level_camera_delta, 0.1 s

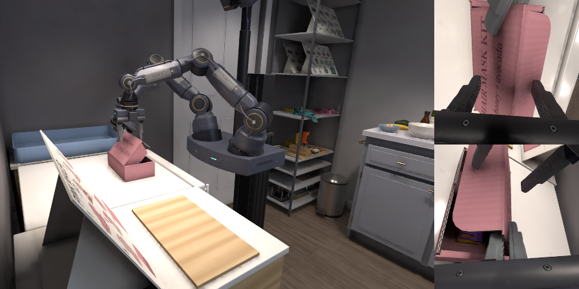R -403 303 1096, 17 54 -82, -59 -61 -53, 6. L -343 280 1043, 0 100 0, 80 0 60, 70. Base. Camera 1271, 1 27 96, 100 -5 0

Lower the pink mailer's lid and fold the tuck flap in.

R509509507488500515494 L503525502495500508499 B500500500
